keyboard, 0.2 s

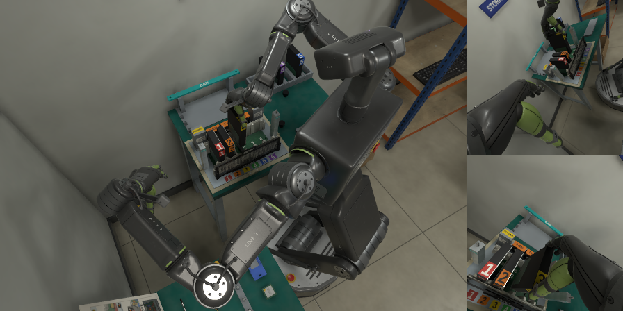R -11 915 742, -1 100 -1, -46 0 89, 96, tips 15 -9 124, 21 105 124, 4 104 125, -12 99 122, -28 103 102. L -245 865 409, 2 100 0, -19 1 -98, 96, tips 15 12 123, 21 -106 124, 4 -106 125, -13 -107 122, -28 -104 102. Base. Camera 1136, -2 85 53, 100 2 0

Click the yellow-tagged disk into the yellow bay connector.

R> a7 f11 s11 x12 little 0 1 0
